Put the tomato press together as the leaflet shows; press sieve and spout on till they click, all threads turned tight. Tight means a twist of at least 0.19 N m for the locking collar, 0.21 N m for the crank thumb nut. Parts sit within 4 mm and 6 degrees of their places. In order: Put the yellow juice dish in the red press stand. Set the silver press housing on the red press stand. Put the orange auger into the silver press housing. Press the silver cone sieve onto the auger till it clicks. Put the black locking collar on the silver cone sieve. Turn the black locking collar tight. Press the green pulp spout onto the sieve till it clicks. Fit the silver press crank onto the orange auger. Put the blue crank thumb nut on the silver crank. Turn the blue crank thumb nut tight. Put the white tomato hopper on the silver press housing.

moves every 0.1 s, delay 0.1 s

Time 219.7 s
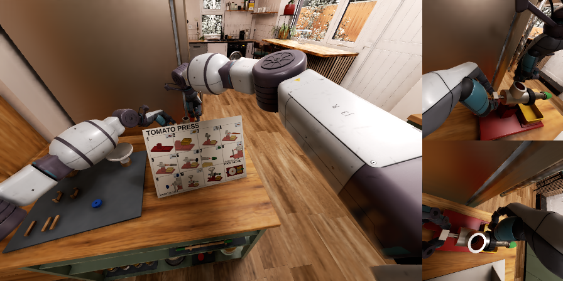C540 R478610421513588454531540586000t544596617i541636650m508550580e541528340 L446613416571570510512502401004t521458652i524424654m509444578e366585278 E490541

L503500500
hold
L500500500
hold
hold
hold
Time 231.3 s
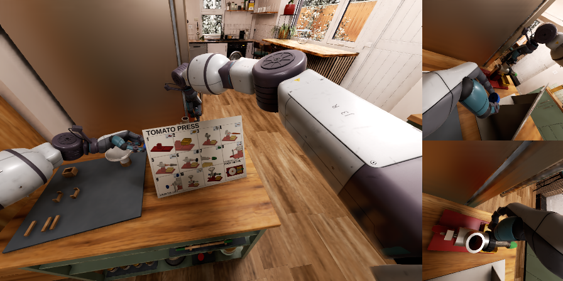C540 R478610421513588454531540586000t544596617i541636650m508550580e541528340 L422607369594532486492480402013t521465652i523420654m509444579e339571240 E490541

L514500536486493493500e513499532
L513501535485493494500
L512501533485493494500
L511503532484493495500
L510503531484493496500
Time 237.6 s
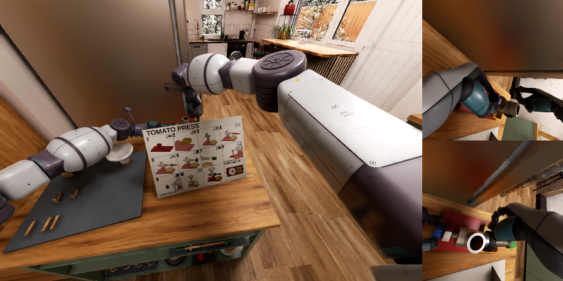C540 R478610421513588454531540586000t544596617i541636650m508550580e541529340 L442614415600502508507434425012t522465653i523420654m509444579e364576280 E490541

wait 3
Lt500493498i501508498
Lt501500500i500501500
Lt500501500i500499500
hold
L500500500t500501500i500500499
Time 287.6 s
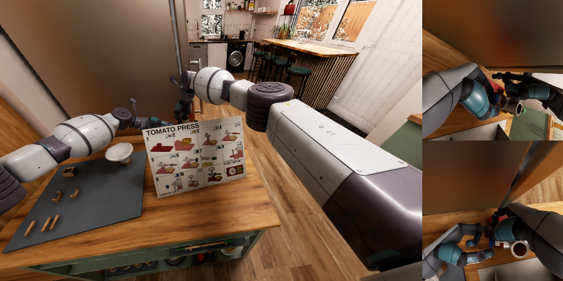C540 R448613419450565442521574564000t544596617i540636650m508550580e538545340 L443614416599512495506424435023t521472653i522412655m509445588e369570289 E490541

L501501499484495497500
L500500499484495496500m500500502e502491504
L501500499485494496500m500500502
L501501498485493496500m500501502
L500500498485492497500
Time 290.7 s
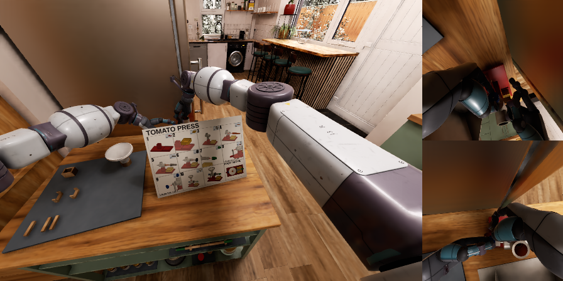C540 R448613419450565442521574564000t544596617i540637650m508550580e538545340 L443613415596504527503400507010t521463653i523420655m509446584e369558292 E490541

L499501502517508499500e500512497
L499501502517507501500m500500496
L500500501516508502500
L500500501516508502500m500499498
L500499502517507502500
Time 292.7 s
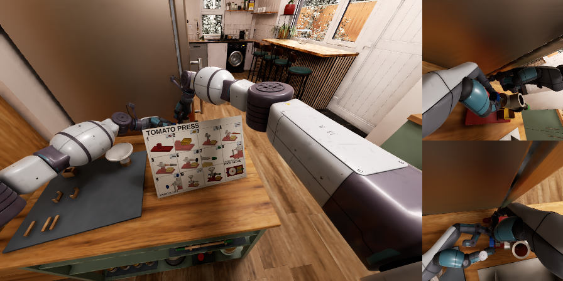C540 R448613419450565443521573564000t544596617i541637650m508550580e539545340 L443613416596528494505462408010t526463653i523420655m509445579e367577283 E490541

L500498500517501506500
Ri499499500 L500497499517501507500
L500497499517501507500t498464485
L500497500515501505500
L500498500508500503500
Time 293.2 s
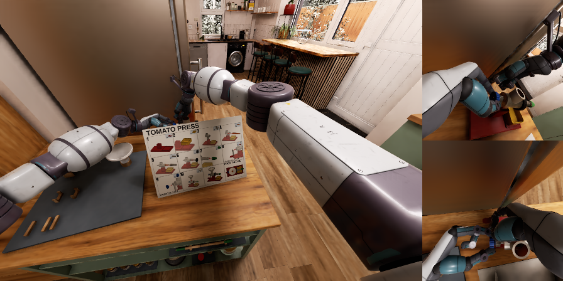C540 R448613419450565443521573565000t544596617i541636649m508550580e539545340 L443613416592540501506489401010t527463653i523420655m509445579e365581279 E490541

L499499500
Ri498499500 L499499500501500500500
Lt496465486
hold
hold
Ri498498501 L499499501494499498500
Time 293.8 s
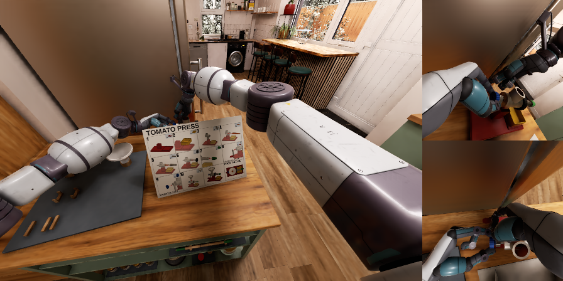C540 R448613419450565443521573565000t544596617i541636649m508550580e539545340 L443613416591542503506496400010t527463653i523420655m509445579e365582278 E490541

L499500501488499496500t495465486i508540482
L499500501485499495500e501485509
Ri498499501 L499501501484498494500
L499501501483498494500
R500500499500501500500 L499502500483498494500
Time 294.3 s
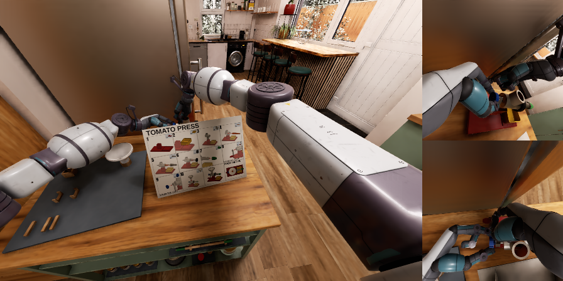C540 R448613419450565443521573564000t544596617i539636649m508550580e539545340 L443613416594535498507475404010t522463653i523420655m509445579e366577281 E490541

Ri500499500 L499501500484498494500
Ri501500500 L499501499484498494500
L500501499483497494500e503489508
Ri501501500 L499501499483497494500
L500500499484497495500t505465486
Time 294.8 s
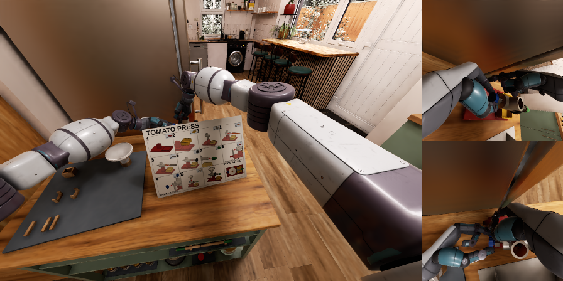C540 R448613419449565443522573564000t544596617i539636650m508550580e539545340 L443614416597522494507445417010t518463653i523421655m509445579e367573285 E490541

L500501499483497495500
L500500499483496495500
L500500500485497496500t507464486i507539483
L499500499491498498500
hold
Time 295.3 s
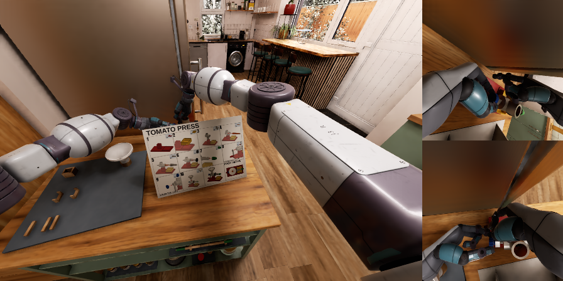C540 R448613419449565443522573564000t544596617i540636650m508550580e539545340 L443614416599511497507422438010t517463653i523421655m509445579e369569289 E490541

hold
L500499500500501500500
Lt508464486i505538483
hold
hold
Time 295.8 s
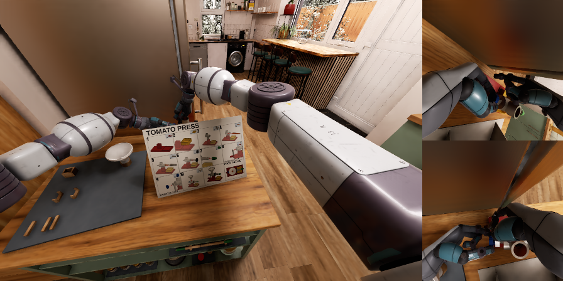C540 R448613419449565443522573564000t544596617i540636650m508550580e539545340 L443614416599511497507420441010t518463653i525421655m509445579e370569289 E490541

hold
L500500499495499497500t508464485i505538483
L500501499489498494500e504498504
L500501499487497494500
L500500499487496496500
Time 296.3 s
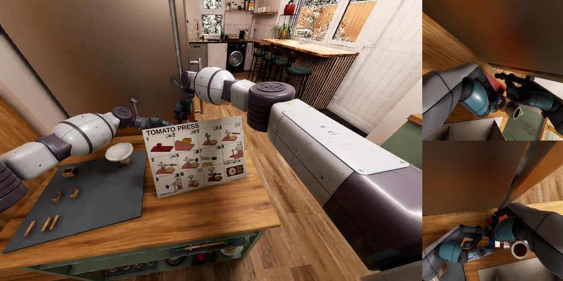C540 R448613419449565443522573564000t544596617i540636650m508550580e539545340 L443614416600506498505415447010t519464653i524421655m509445579e370568290 E490541

R500499500 L500500498487495497500t508463485i506537483
L500500498488496497500
L500499499493498498500
hold
hold
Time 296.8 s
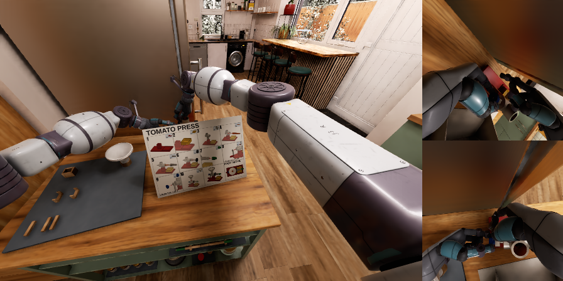C540 R448613419449565443522573564000t544596617i540636650m508550580e539545340 L443614416600501505503406466010t521464653i525421655m509445579e371566291 E490541

hold
L500499499500500499500
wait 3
Lt508463485
hold
hold
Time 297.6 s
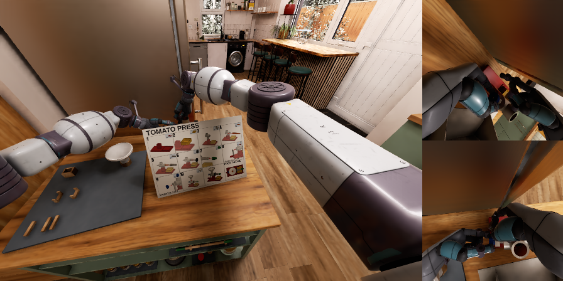C540 R448613419449565443522573564000t544596617i540636650m508550580e539545340 L443614416600501505503406467011t521464653i525421655m509445579e371566291 E490541

L499498500
hold
hold
hold
L499499500506500500500t505471490i503529489
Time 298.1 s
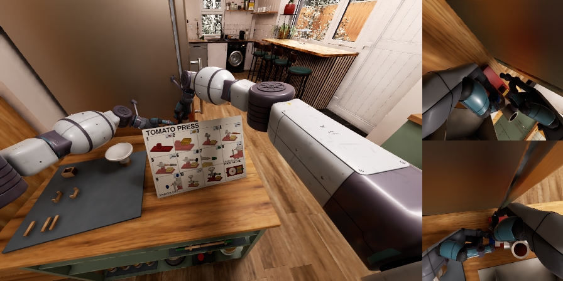C540 R448613419449565443522573564000t544596617i540636650m508550580e539545340 L443613416600501505503406467011t522464653i525421655m509445579e371566291 E490541

L499499500511500500500t502490497i501510497
L499499499508500499500t499500500i502500500
L499500499503500499500t499501500i502500500
Lt499501500i501500500
Lt500501500
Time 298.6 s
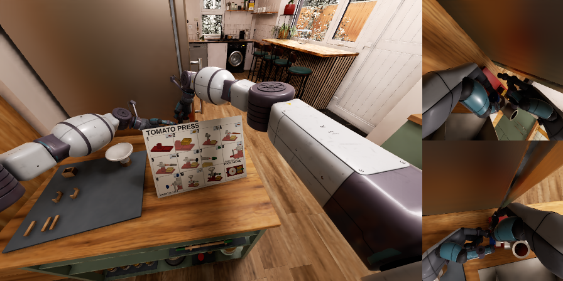C540 R448613419449565443522573564000t544596617i540636650m508550580e539545340 L443613416600501505503410457014t522466653i524418655m509445579e369568289 E490541

Lt500503500i500499500
Lt500507500i499495500m500501504
Lt500507500i498491499m500501508
Lt499505500i497492499m500502509
Li498497500m500500508
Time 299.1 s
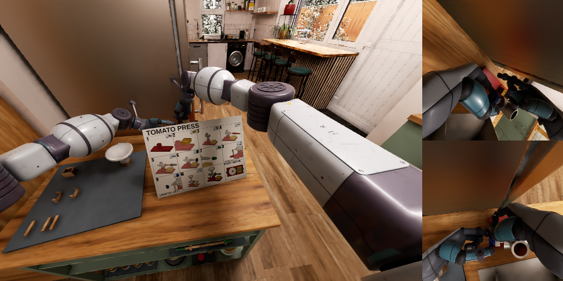C540 R448613419449565443522573564000t544596617i540636650m508550580e539545340 L443613416600501505503410457022t522472653i524413655m509446583e369568289 E490541

Li500501500m500499506
Li500502500m500500503
Lm500500502
L500501500t500499500
hold
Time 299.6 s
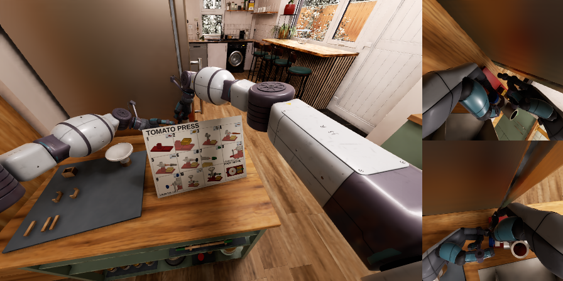C540 R448613419449565443522573564000t544596617i540636650m508550580e539545340 L443613416600501505503410457025t521474653i522410655m509446592e369568289 E490541

Lm500499501
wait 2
R495490500 L488500499e497496498
R491479499 L476499498500500502500
R492468495498501501500 L471492493499499507500
R497462491495503503500 L474487487498499513500
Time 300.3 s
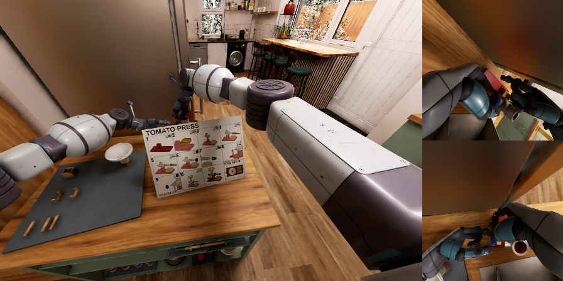C540 R446610419449565443522574564000t544596617i540636650m508550580e537543340 L440614415600501505503410457025t521473653i522410655m509445593e368567288 E490541

R505456486491505505500 L479482485498499517500
R511455483489506506500 L483482484498500519500
R516457482487507507500 L484485483498500519500e484459489
R518462481485507507500 L482486483498499519500
R520469481484507507500 L480488482497499519500
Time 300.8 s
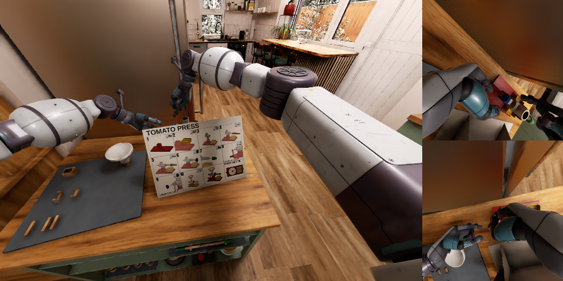C540 R448586411438551440521584550000t544596617i540636650m508550580e550535341 L426607408595530507531414460025t521473653i522410655m509445593e357549281 E490541

R521474482484507507500 L480488481497499519500
R525483483484506506500 L481490480497499519500
R527490485483506506500e533508496 L482490481497499519500
R528498487483506506500 L480492481498500519500
R528503488483506505500 L480494481498500519500
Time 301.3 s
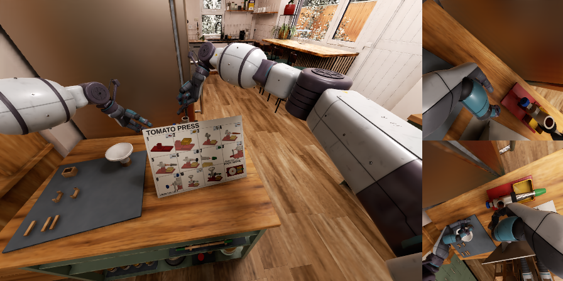C540 R459573402425526438515596521000t544596617i540636650m508550580e570537340 L415602397579561508560428465025t521473653i522410655m509445593e352532275 E490541

R529509489483505504500 L481498480497499519500e498477493
R529512491483505504500 L481497481497499518500e500478496
R530516493483505504500 L481498480497499518500e500481496
R531519494483505504500 L481500481497499519500
R530522496483504504500 L482502482497499519500
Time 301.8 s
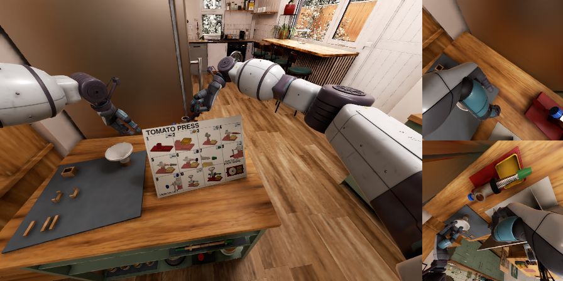C540 R474576396418501443508599489000t544596617i540636650m508550580e586547336 L403601386554584507581450469025t521473653i522410655m509445593e350520270 E490541

R529525497482504503500 L484505482496499519500
R527524499483503503500 L484506483497499519500
R525523500484503502500 L485507483497499519500e506489505
R519520501488502502500 L486509484497499519500e509491510
R514514501491501501500 L488509486497499518500e509494511
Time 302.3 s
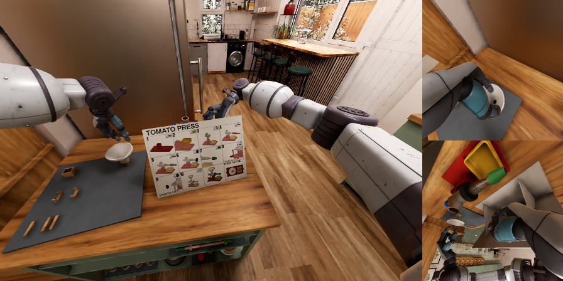C540 R489587395414480454501591458000t544596617i540636650m508550580e594560332 L392604376522597504594480473025t521473653i522410655m509445593e351514270 E490541

R507507500 L491509489497499514500e507500510
R502503500499500500500 L494508493498499510500e504504507
R499500500 L497504496
L499500499
hold
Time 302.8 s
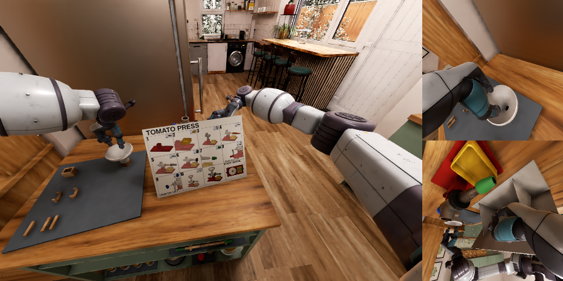C540 R493591395413475457500587451000t544596617i540636650m508550580e594563331 L386607371500600501597500475025t521473653i522410655m509445593e354514273 E490541

hold
hold
Lt500509502i500489500m499499506
Lt498532500i500471497m498485527
Lt499552491i503446485m497444546
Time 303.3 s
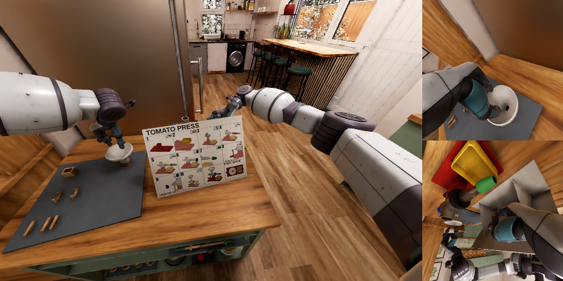C540 R493591395413475456500587451000t544596617i540636650m508550580e594563331 L386607371500600501597500475034t521479654i522404655m508445597e354514273 E490541

Lt501558477i506446478m498412534
Lt500540478i506466484m499413508
Lt500520484i505482488
Lt500510491m500478492
Lt501503496
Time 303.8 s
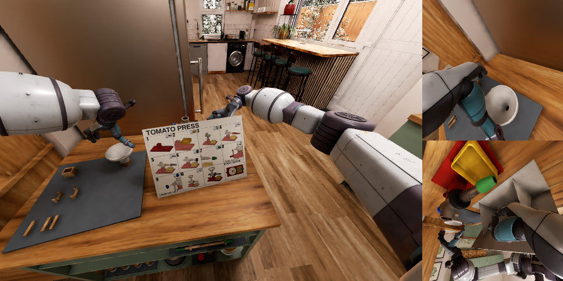C540 R493591395413475456500587451000t544596617i540636650m508550580e594563331 L386607371500600501597500475119t521543632i529343632m505343633e354514273 E490541

hold
L500502500t500494505i500501502m500502502
L500508500500500501500t500490509i500505505m500506505
L500515499t500488510i500508508m500509508
L500519499499500500500t500490507i500510509m500511509
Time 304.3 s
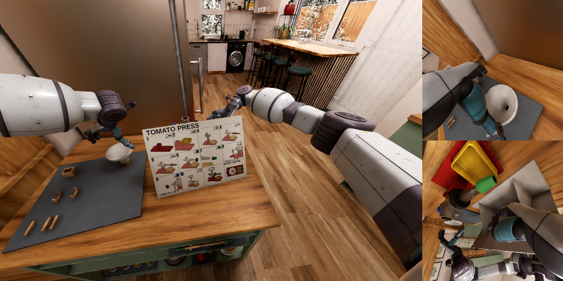C540 R493591395413476456500587451000t544596617i540636650m508550580e594563332 L386609371499600501597501475119t521537637i529343634m505344635e354515274 E490541

L500519500t500490506i500511509m500511509
L500517500t500493505i500511509m500511509
L500515500i501509506m500505504e502504504
L500508500t500498502i501506504m500505504
L500502500t500498501i500504503m500504503
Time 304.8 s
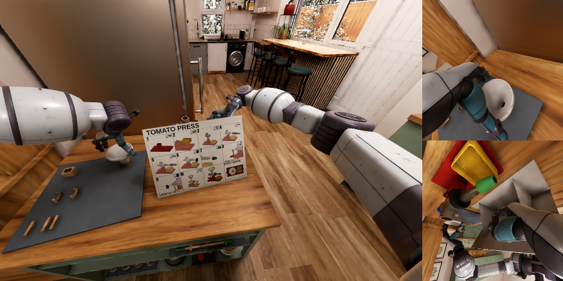C540 R493591395413476456500587451000t544596617i540636650m508550580e594563331 L386619371499600500597501475119t521525646i530359647m505358648e355519276 E490541

Lt500497502m500503502
Lt500497501i500507503m500505501
Lt500504497i500504502m500503501
Lt501500500i500505503m500505503
Lt500496502i500506503m500507504
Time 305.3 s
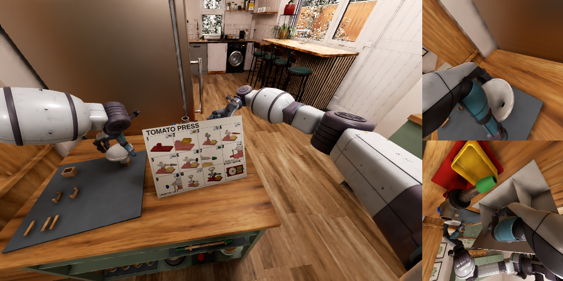C540 R493591395413475456500587451000t544596617i540636650m508550580e594563331 L386619371499600500597501475119t521524646i530365651m506364651e355519276 E490541

Lt500491505i500510503m500510503
Lt500491504i500511502m500511501
Lt500491504i500508501m500506500
Lt500491503i500502500m500505500
Lt500500499i500503501m500502501
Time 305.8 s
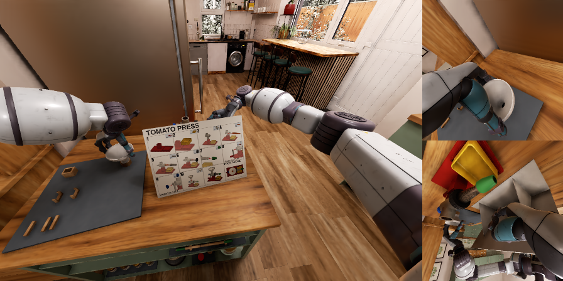C540 R493591395413475456500587451000t544596617i540636650m508550580e594563331 L386619371499600500597501475117t521514651i530378654m506377654e355519276 E490541

Lt500495501i500508502m500503501
Lt500491501i500513502m500504500
Lt500489502i500511502m500504500
Lt500488503m500504500
Lt500490502i499510501
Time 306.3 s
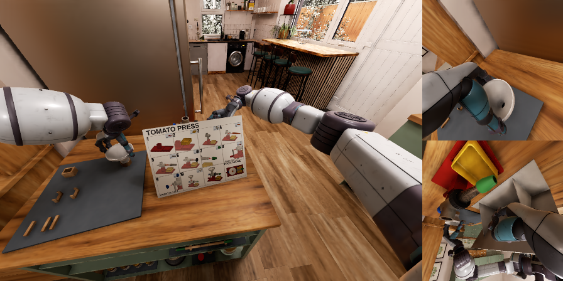C540 R493591395413475456500587451000t544596617i540636650m508550580e594563331 L386619371499600500597501475112t521512651i530379655m506380655e355519276 E490541

Lt500491502m500503500
Lt501489503m500503500
Lt500492502i500508501m500502500
Lt500497501i500502501m500501500
Lt500499500i500499500m500499500
Lt500501500i500499500
Lm500499500
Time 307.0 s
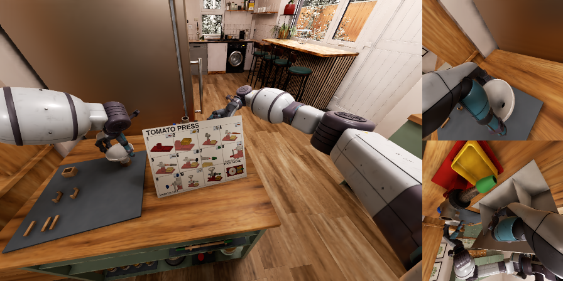C540 R493591395413475456500587451000t544596617i540636650m508550580e594563331 L386619371499600500597501475115t521514651i530378654m506380655e355519276 E490541

Li500499500m500499500
Lt500502500i500497500m500496500
Lt500503499i500494499m500492500
Lt500504498i500492498m500490499
Lt500505497i500491496m500489497
Lt500505497i500491496m500490496
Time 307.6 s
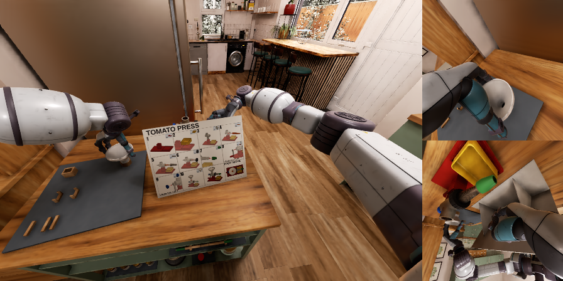C540 R493591395413475456500587451000t544596617i540636650m508550580e594563331 L386619371499600500597501475119t521518650i530371653m505371654e355519276 E490541

Lt500503498
Lt500501499
Lt501500500
Lt501500500
hold
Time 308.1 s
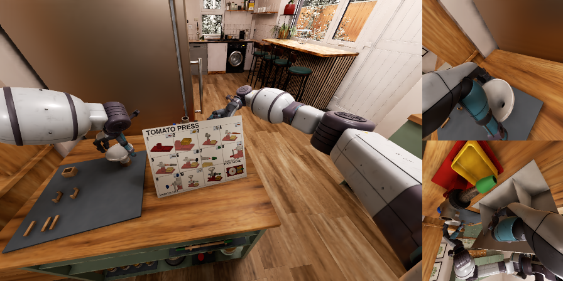C540 R493591395413475456500587451000t544596617i540636650m508550580e594563331 L386619371499600500597501475119t521522647i530362649m505362650e355519276 E490541

Lt499500500
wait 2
L500493500
L500485500
L500480500
L500480499
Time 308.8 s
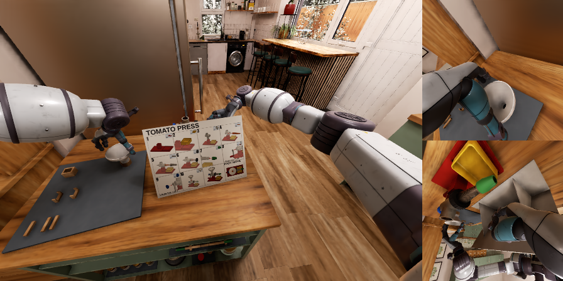C540 R493591395413475456500587451000t544596617i540636650m508550580e594563331 L386614371499600501597501475119t521522647i530362649m505362650e355518275 E490541

L500483500e500491497
L500486501e500491497
L501491501
hold
L500500500
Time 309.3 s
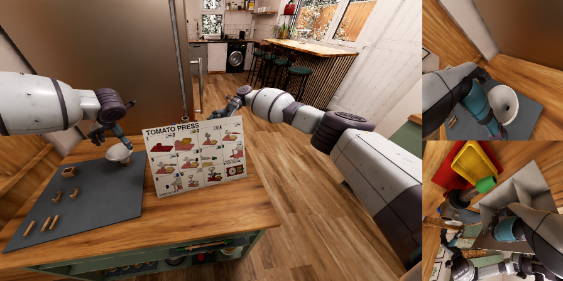C540 R493591395413475456500587451000t544596617i540636650m508550580e594563331 L386607371500600500597501475119t521522647i530362649m505361650e354514273 E490541

hold
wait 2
L500507500
L500515500
L500520500
L500520500e501507504
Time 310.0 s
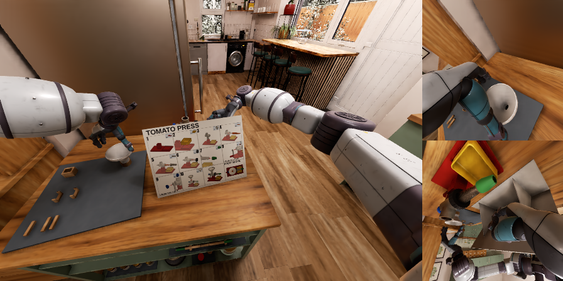C540 R493591395413476456500587451000t544596617i540636650m508550580e594563331 L386610371499600500597501475119t521522647i530362649m505361650e354516274 E490541

L500517500e502505504
L501514500e501506503
L500509499e500503501
L500502500
hold
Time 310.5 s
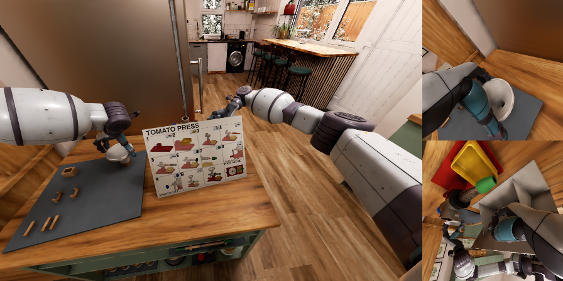C540 R493591395413475456500587451000t544596617i540636650m508550580e594563331 L386619371499600500597501475119t521522647i530362649m505361650e355519276 E490541

hold
Lt500497501i500504502m500503501
Lt500494503i500507504m500507503
Lt500491505i500510505m500510504
Lt500490505i500511504m500511503
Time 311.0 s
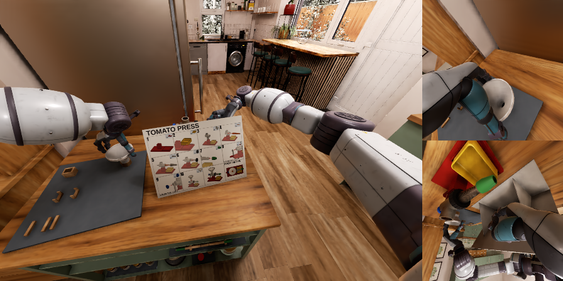C540 R493591395413475456500587451000t544596617i540636650m508550580e594563331 L386619371499600500597501475119t521519649i530366652m505366652e355519276 E490541

Lt500489503i500511502m500511501
Lt500493501i500503500m500505500
Lt500502499m501500500
Lt500498501i499504501m500500501
Lt501492503i499508503m500503501
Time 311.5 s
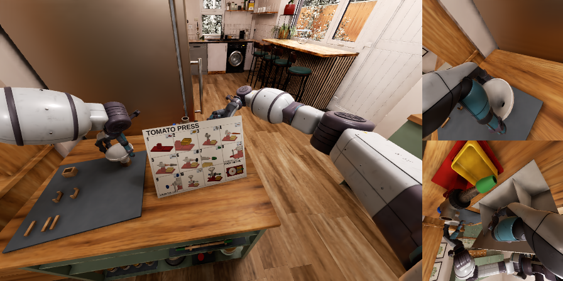C540 R493591395413475456500587451000t544596617i540636650m508550580e594563331 L386619371499600500597501475117t521513652i530374654m506376654e355519276 E490541

Lt501486504i500510503m500505500
hold
Lt500485504i500511502m500504500
hold
R500500500
hold
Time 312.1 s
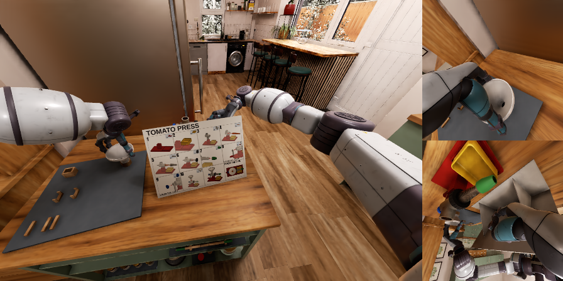C540 R493591395413475456500587451000t544596617i540636650m508550580e594563332 L386619371500600500597500475115t521512652i530376655m506378655e355519276 E490541

L500499500
L500490500
L500479501
L503469502500501500500
L508466504500502500500e503485499
L520465512500504500500e510482507
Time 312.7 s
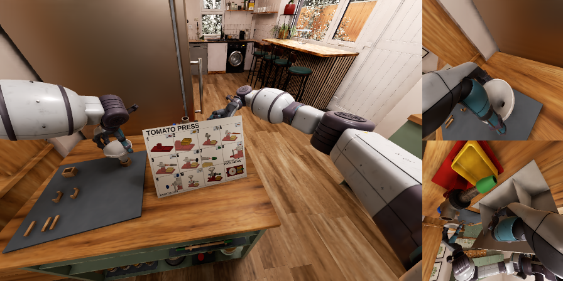C540 R493591395413475456500587451000t544596617i540636650m508550580e594563331 L387611371500600500597500475115t521512652i530376655m506378655e354516274 E490541

L531466520500506500500e516482514
L536470523499507500500e520483518
L538471524499507500500e522486520
L539472524500507500500e523487520
L540474524500507499500e525488521
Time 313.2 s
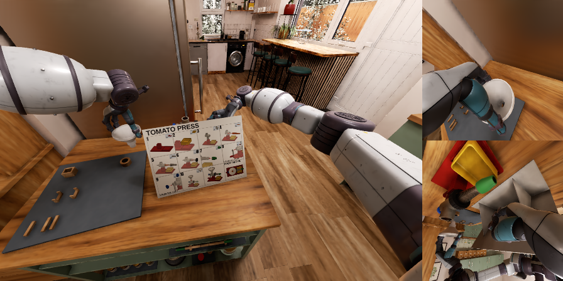C540 R493591395413475456500587451000t544596617i540636650m508550580e594563331 L402593381500600500594500465115t521512652i530376655m506378655e363507282 E490541

L540475525500507499500e526489521
L541477525500507499500e528491522
L542480525500507500500e530492522
L542483525500507500500e531494522
L543483526501507499500e533494522
